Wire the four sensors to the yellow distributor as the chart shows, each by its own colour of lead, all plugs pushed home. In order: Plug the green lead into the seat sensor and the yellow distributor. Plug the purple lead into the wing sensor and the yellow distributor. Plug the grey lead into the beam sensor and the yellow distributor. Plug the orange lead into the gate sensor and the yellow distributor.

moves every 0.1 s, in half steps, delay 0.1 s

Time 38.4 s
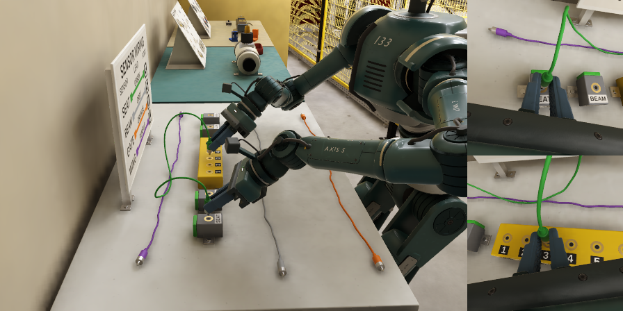C527 R488626506430566474466500594013e550615588 L490625435426566511514500599014e585568382

R500512500 L500512500
R500514500 L500512500
R500516500 L501516498e498498499
R499520502 L503522499
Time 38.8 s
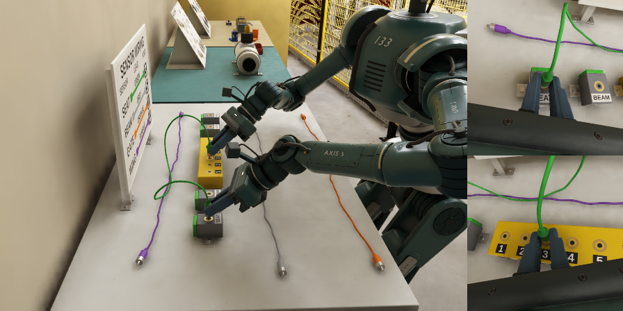C527 R489629506429566474465500594013e551616588 L490627435425566511514500599014e585569382

R501526503 L503528499
R501532503 L503532499
R501538503 L503540499
R503536503 L504536500
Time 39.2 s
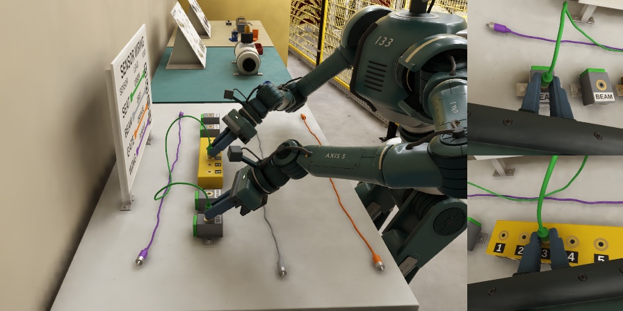C527 R489630506428564473465500594013e552617589 L490629435424564511514500599014e585569382

hold
R501530503 L503530499
R501520503 L503520499
R499512502 L501512498
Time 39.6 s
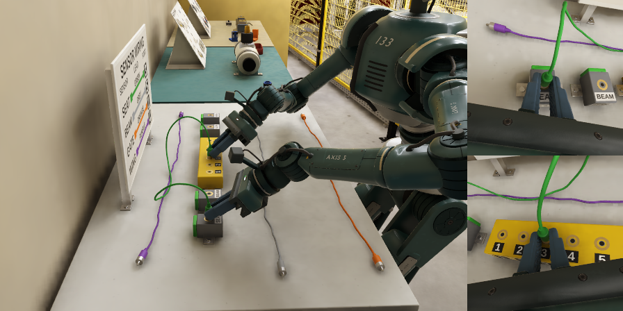C527 R489631506427563473465500594013e553618589 L490629435423563511514500599014e585570382

R499504502 L500504500
R499500502 L500502500
R499500502 L500500500
hold
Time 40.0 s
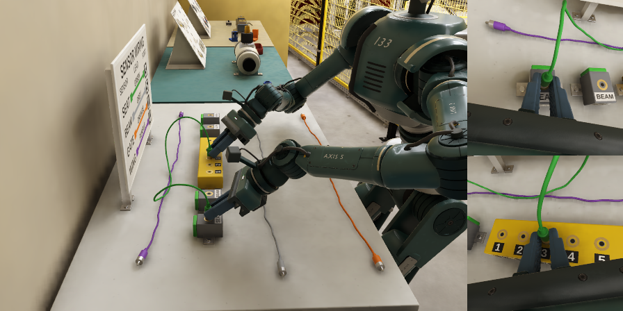C527 R489631506429566474465500594013e552617588 L490629435425566511514500599014e585569382

hold
R499500502500502500513 L500500500500500500512
hold
hold
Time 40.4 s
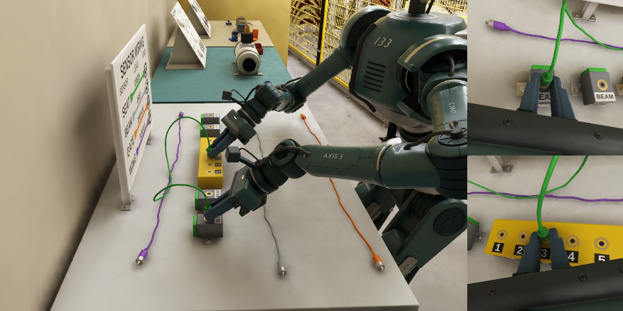C527 R488631506429566474466500594018e551617588 L490629435425566511514500599021e585569382

hold
hold
hold
R510490502 L507494499
R523480508 L514488498
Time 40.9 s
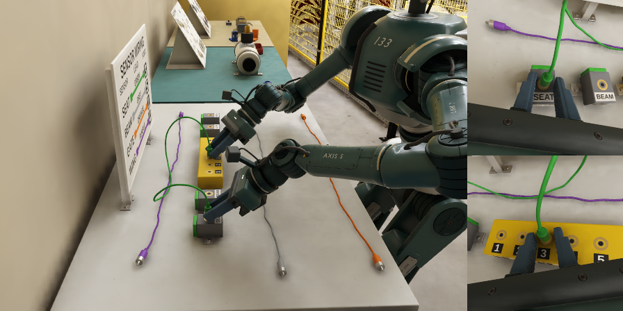C527 R489630506429566475466500594026e551617588 L490629435426566511514500599026e585569382

R534468518503498499500 L524478496
R540458527505496498500 L530472496498502499500
R541448545514488493500 L534462494491508496500
R536446565526478488505 L531452490484516491503
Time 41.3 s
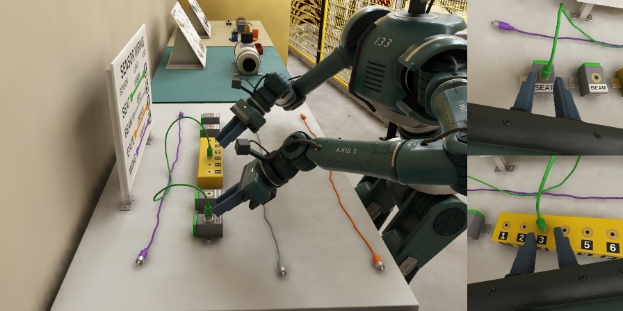C527 R496623511431568475464498593026e552616591 L496624434426567511515501599026e590567380

R516450589534472483500 L522442486474526486500
R495454606537470482506 L510436483465536480505
R482458615537470482500 L493434481460540477500
R475462616537470482503 L478436481460540477505
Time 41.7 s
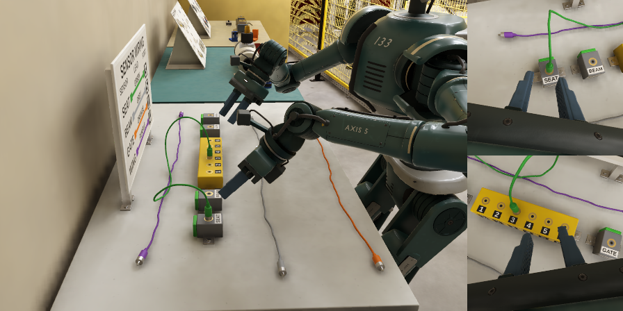C527 R498612530444581480444482581037e548605603 L500611431437577510537518591033e594563379

R472464617537470482500 L465442480462540478500e441464517
R472464617537470482500 L456446480462540478500
R472464617537470482500e505420551 L448454478459540479500
R472464617539470483500e509406553 L441464479459540479500
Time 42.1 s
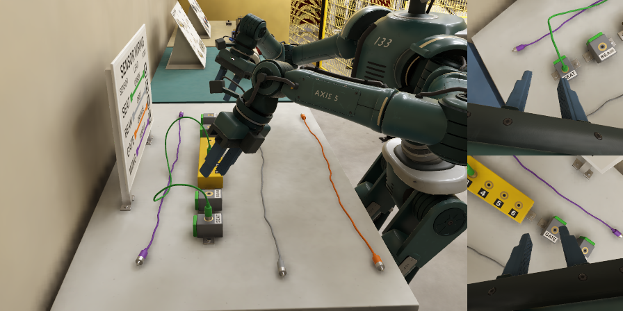C527 R493604555460591491425473560040e549591616 L492599427452588503565533569038e583557383

R472462619539470483500e511414543 L433482482462538478500
R470462618537470482500e509424528 L430500485462538478503
R460468616537470482500e504440515 L431518488461540480500
R448476608537470482500e492446498 L434534491461540480500
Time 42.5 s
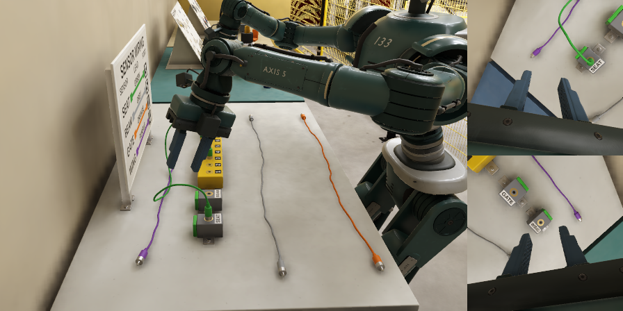C527 R487596581473596509410471533040e551573625 L478596423466593489586536536041e565550393

R430498580537470482500e471458473 L442546493461538480500
R413522550535470485500e453478450 L452554495462536482500
R414548520534472487500e446498435 L464560497465534484500
R428564502532474488500e452506436 L477560498468534483500
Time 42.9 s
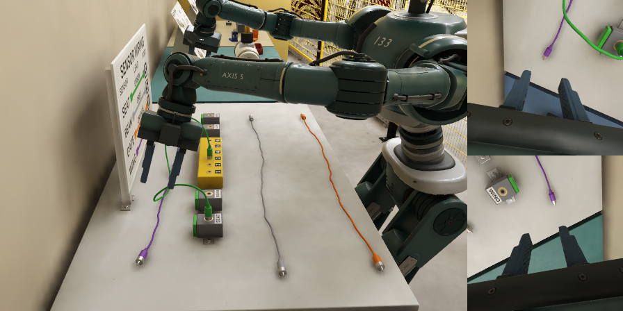C527 R472597597482594528402479506040e546564620 L466605422474592471596527502041e550550406

R451572493529476489500 L488556501470530484500
R468574492527478490500 L493550501473526487500
R484574492524482491500 L496546500476524489500
R491568491521484492500 L496542500481522489500
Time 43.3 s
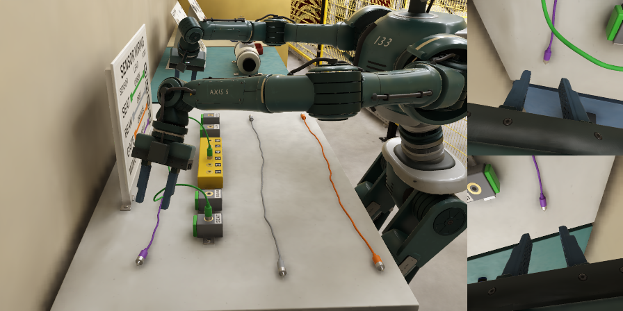C527 R463612596485589544401490487040e538567609 L464616422477587457596514476041e544554414

R494558493517484492500 L497536501483518490500
R497550497514486493500 L500530500484516492500
R498540499511490494500 L500524500487514494500
R498530499511492496500 L500520500492510494500
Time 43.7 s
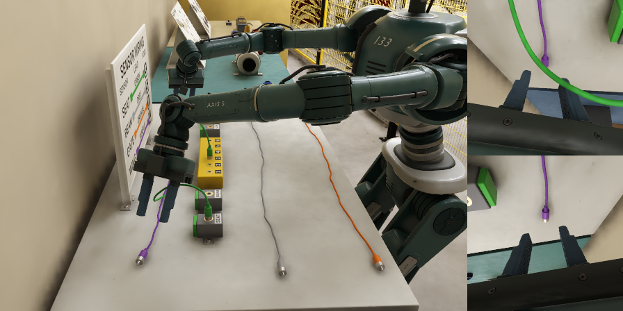C527 R462624596485584553403498476040e536572604 L463623422477583450593503463041e541557418

R500518500 L499512497495504497500
hold
L500498500500500500500
hold
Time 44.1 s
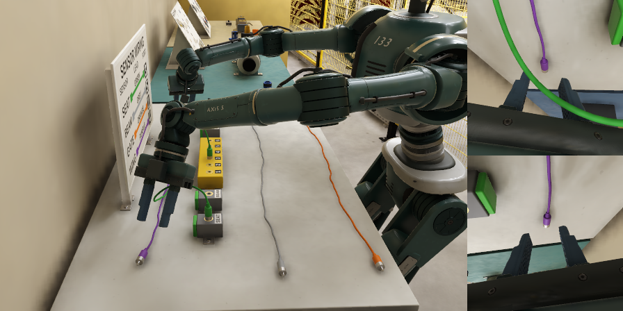C527 R462627596484582555404500473040e535574603 L463626422476582447592500460041e541559419

hold
R497506507 L496506494
R494514517504500502494 L492514483497500501494
R489522528508500502500 L488522474492502503500
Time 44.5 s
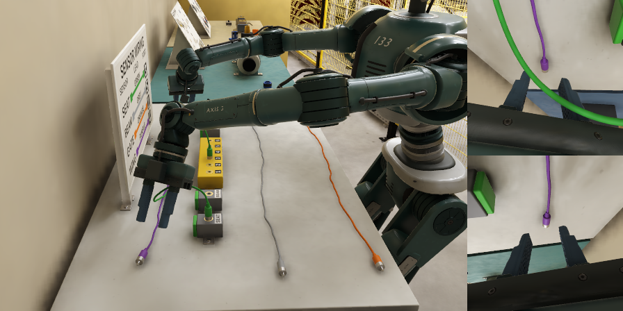C527 R461628597484582555404500473040e535574603 L463626421477582447592500460041e540559419

R488526532512500503500 L486528469487502505496
R488530530514500504500 L486530469487500505500
R490530526512500503500 L488530473489500506500
R493528521508500502500 L491530481
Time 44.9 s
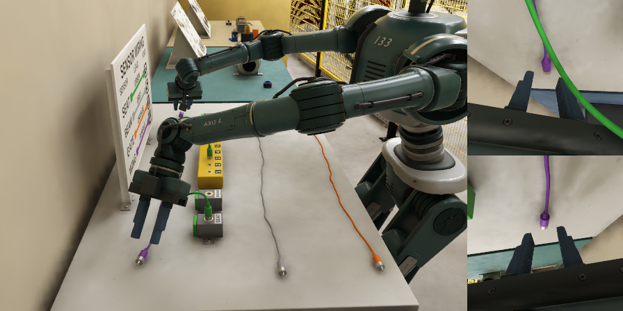C527 R459634603483576562404500473034e535577602 L460632415474576441591500459034e539563421

R496528514 L495528487497500503500
R497526507 L497526492
R498522504 L498522495
R500518500 L500518500
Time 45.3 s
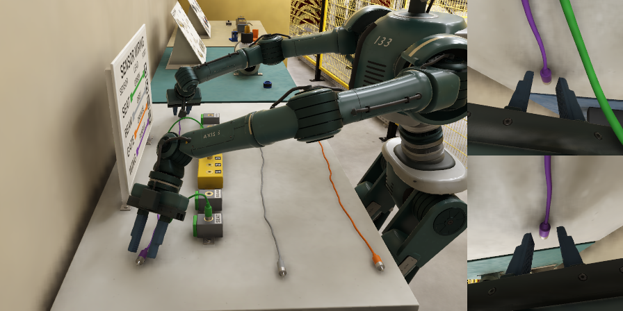C527 R458639606482575564404500473034e535580600 L459638412472574439591500459034e539567422

R500512500 L500510500
L500508500
hold
hold
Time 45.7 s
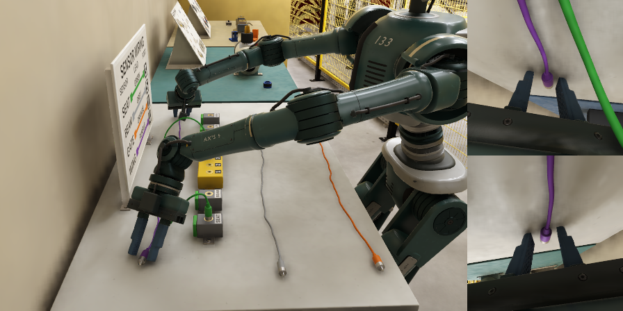C527 R458640606482574564404500473034e535581599 L458639412472574439591500459034e539569423

hold
hold
R498508499499500502466 L500508500501500498466
hold
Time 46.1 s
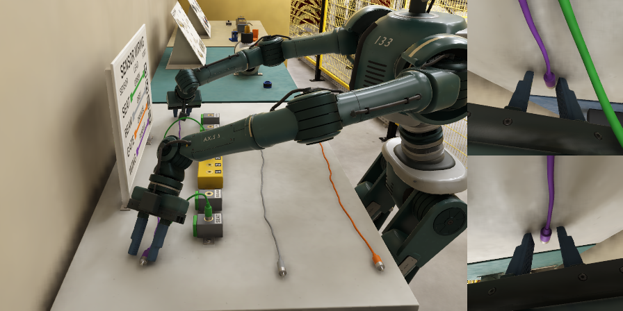C527 R458640606482574565404500473034e535581599 L459639412472574439591500459033e539569423

R496508498
hold
hold
hold
